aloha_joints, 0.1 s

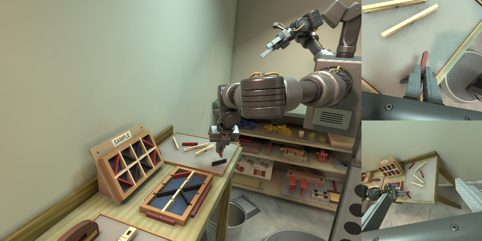R joints 127 43 -59 143 -73 11 14, 392 -108 451, 56 60 -58, 42 -80 -42, 110. L joints 105 76 -117 134 -52 -7 -88, 406 341 73, 27 -35 -90, -78 -62 0, 6. Torso joints 724. Camera 32 1214 509, 52 -79 -32, -83 -55 2
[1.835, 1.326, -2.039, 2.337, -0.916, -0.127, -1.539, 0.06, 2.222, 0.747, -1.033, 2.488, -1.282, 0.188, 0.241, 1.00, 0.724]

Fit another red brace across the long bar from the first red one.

[1.859, 1.455, -2.041, 2.256, -0.950, -0.072, -1.628, 0.00, 2.220, 0.747, -1.034, 2.491, -1.282, 0.184, 0.242, 1.00, 0.726]
